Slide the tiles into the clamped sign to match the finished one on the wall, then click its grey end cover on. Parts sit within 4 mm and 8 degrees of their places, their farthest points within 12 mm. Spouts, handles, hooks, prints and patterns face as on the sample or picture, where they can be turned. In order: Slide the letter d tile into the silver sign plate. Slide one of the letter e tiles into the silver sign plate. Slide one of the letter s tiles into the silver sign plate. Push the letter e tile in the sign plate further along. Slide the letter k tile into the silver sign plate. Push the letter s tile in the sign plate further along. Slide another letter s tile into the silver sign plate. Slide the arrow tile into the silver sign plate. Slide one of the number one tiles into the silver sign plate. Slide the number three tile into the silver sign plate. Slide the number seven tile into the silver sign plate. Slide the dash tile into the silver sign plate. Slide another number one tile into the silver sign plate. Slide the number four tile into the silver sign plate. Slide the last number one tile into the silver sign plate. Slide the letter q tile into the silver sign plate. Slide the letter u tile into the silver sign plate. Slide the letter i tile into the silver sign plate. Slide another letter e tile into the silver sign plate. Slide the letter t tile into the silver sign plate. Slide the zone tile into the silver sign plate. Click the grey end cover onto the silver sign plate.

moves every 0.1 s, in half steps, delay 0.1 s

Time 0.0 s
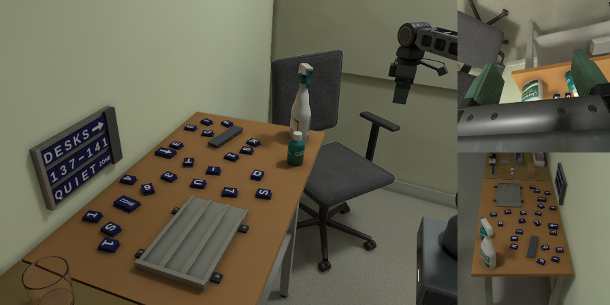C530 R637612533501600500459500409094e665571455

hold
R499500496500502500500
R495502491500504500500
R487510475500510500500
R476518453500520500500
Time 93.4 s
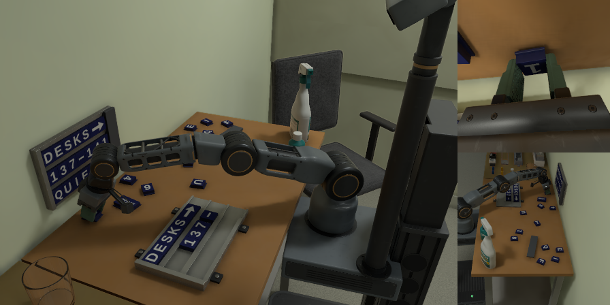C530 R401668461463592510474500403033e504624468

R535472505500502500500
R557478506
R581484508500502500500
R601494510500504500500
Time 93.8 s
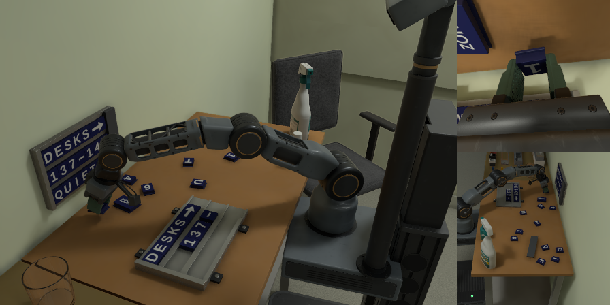C530 R409662461462592511473500404033e511608469

R614500512499506498500
R620502511499506498500
R623502513
R625502512501504497500
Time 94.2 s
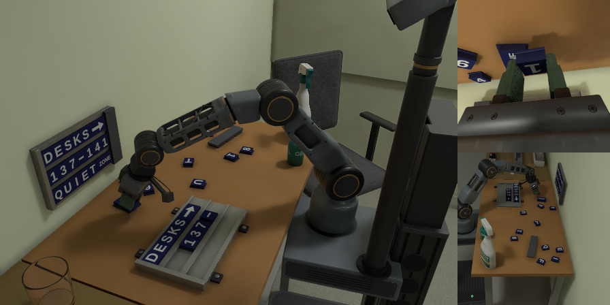C530 R433661463462592511470499405033e530587471

R625500512501506497500
R623502513501506497500
R623502513499506498500
R623502513499506496500
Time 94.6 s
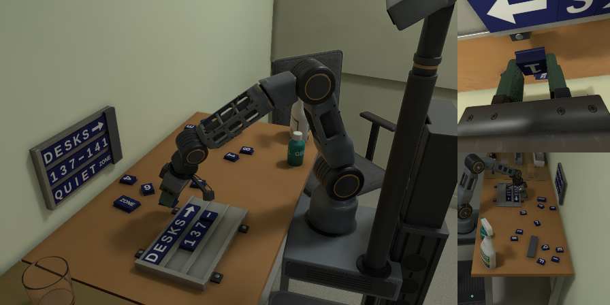C530 R460661466462592513467500406033e551575473

R614504512
R596510509501504497500
R568516506
R537518504
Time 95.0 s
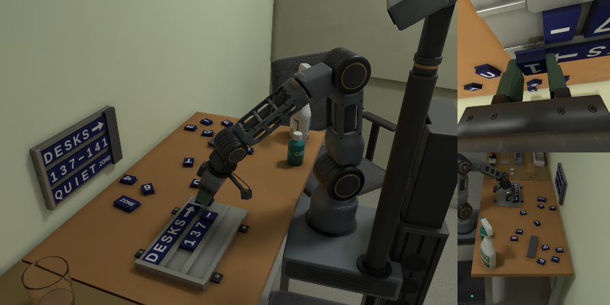C530 R484662468463592514464499407033e572571477

R516516503499502498500
R504510501
R500504500
hold
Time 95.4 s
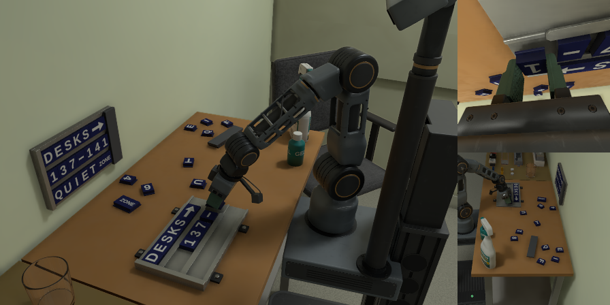C530 R490665469464592514463499407033e575571478

hold
hold
R502504499502500499500
R504508499
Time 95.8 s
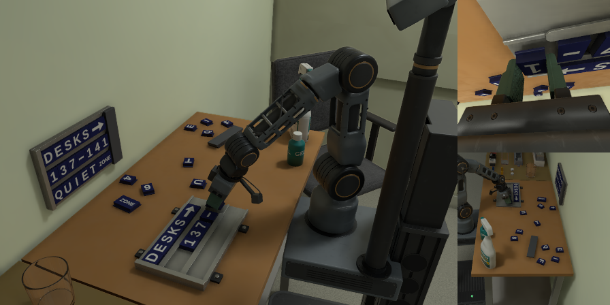C530 R489665469464592514463500407033e574571478

R504512499
R502510499
R500508500
R500506500
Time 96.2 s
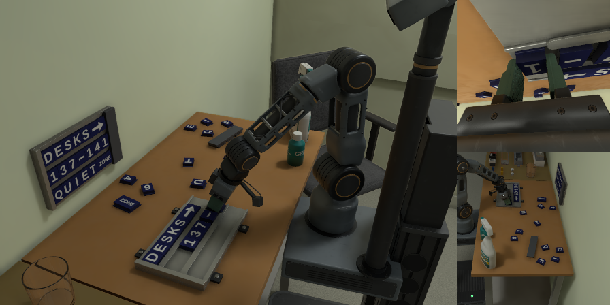C530 R490667468464592515463500407033e573571477

R499502496
R496500489
R489500474
R485500463
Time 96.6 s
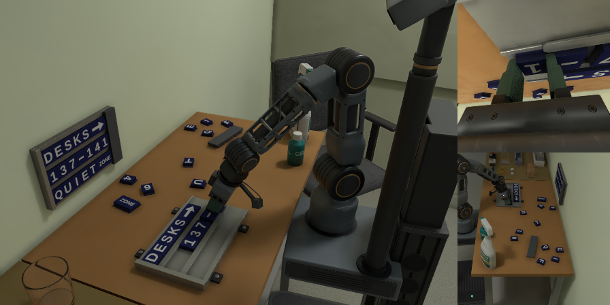C530 R489668467464592515463500407033e572571477

R483500457
R486500458500500500510
R490500470500500500505
R494502483
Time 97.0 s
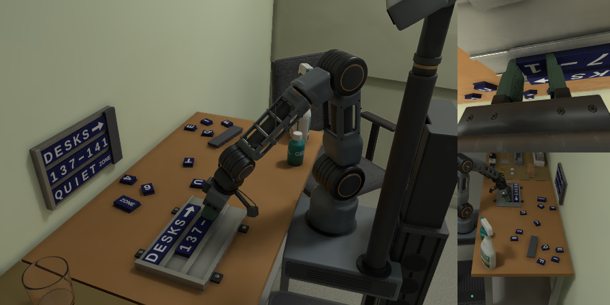C530 R486668458464592515463501407033e567571475

hold
R499500498
hold
hold
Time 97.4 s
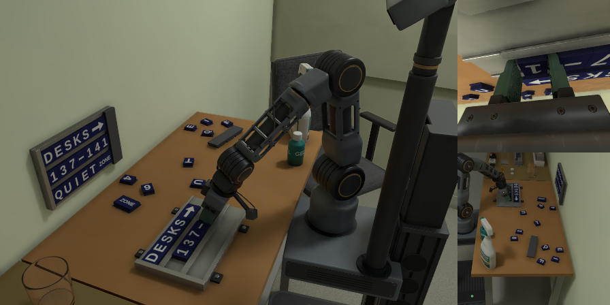C530 R485668457464592515463501407038e566572474

hold
R501500502
hold
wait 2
R500490500498500501500
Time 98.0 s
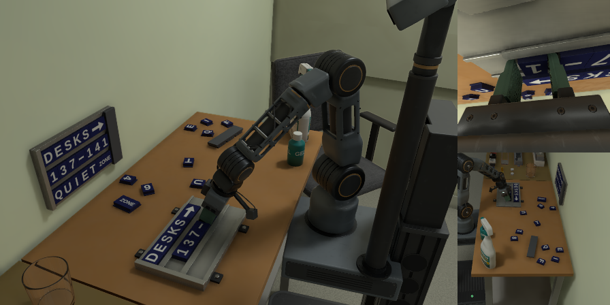C530 R485668457464592515463501407038e566572474

R500480500
R495472504
R485472512500498500510
R461476528
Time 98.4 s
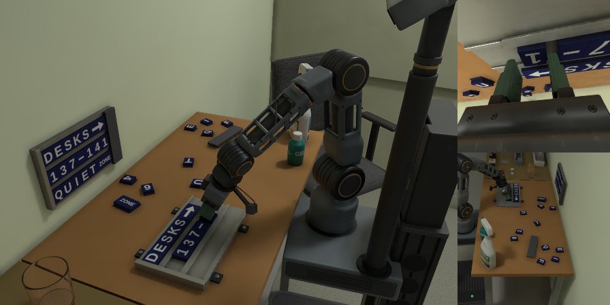C530 R485664457464592514463500407038e568571475

R436482547
R413492566
R400498577
R393500583
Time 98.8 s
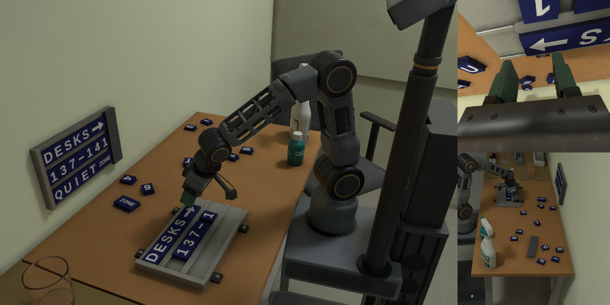C530 R469660469464592514463500407048e561572475

R390500585501498502500
R390500585
R390502585
R391502582
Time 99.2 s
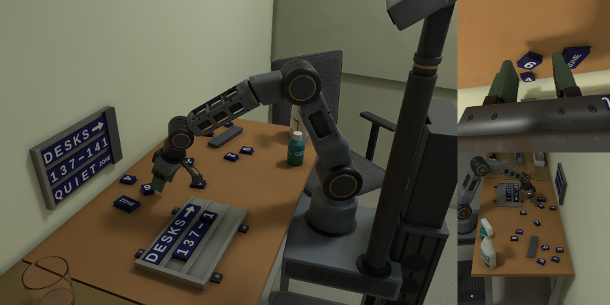C530 R446660487464592513464499407048e543579478

R394502579503498501500
R408506570
R427510557
R453512535
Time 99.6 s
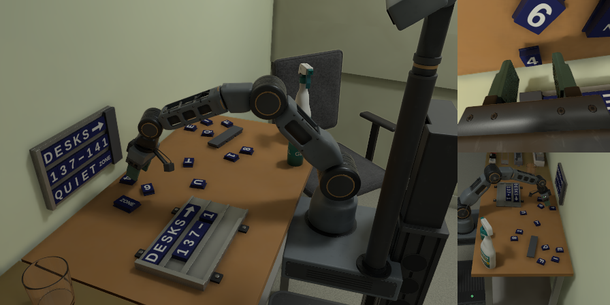C530 R424661503464592514465500406048e525591485

R476514517
R491510505
R496506501
hold
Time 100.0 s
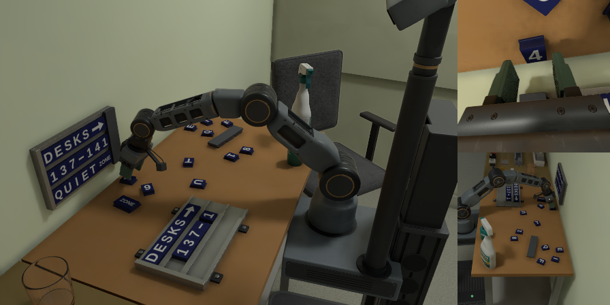C530 R420664507463592514465500406048e519598487

hold
hold
R498504501498498501500
R494512502
R491524503499498498500
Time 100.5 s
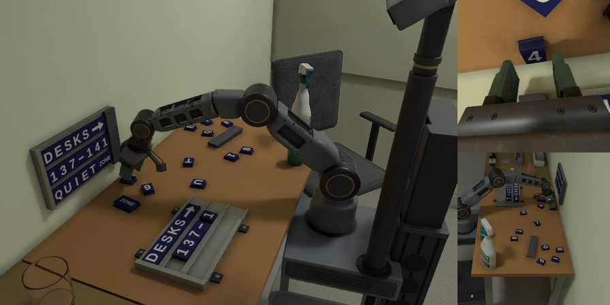C530 R419664507463592513465500406048e518598488

R486530503499496498476
R488524502
R494512502
hold
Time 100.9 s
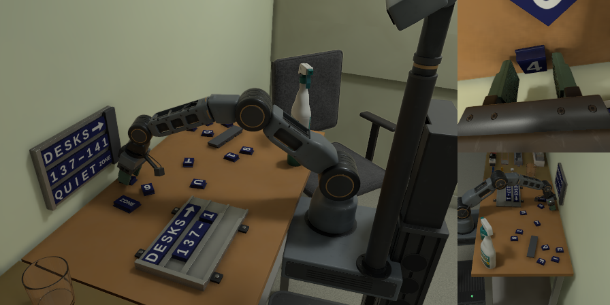C530 R417670507464592512467499406048e515602488

hold
hold
hold
hold
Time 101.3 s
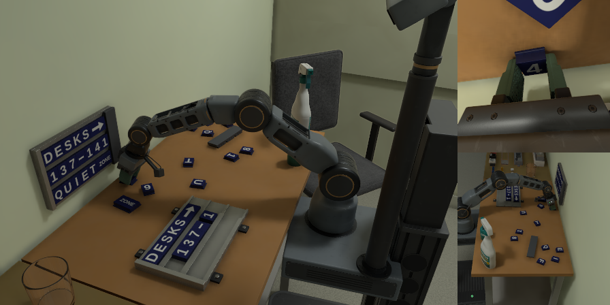C530 R417670507464592512467499406033e515602488

hold
R500488500
R500476500
R503468497500496500500
R509468495500488500500
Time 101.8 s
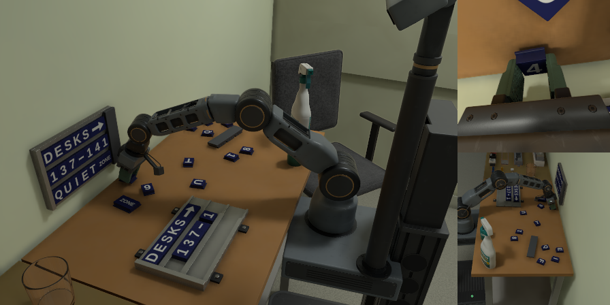C530 R417667507464592512467499406033e516602488

R523472486500472500500
R538478476500452500500
R552488467500434500500
R561496462500422500500
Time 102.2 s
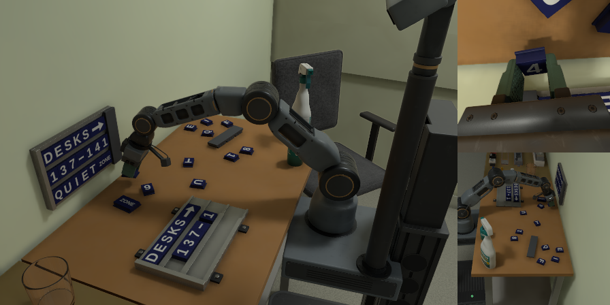C530 R422662504462592504488500401033e521595488

R567500460500416500500
R569500459500414500500
R570500459500412500500
R570500459500412500500
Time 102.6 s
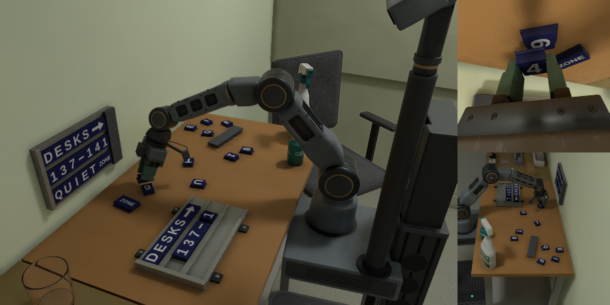C530 R436661495466592482547500412033e530587488

R571500461500414500500
R573500460502412499500
R574500462502412499500
R574500464499414498500
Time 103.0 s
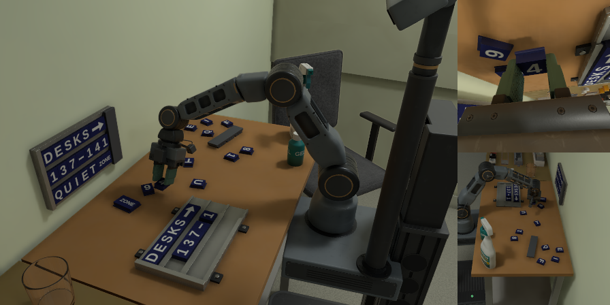C530 R451661486484592465591501459033e535583488

R574502464499414498500
R574500464502412499500
R572500464502412499500
R573500466501414497500
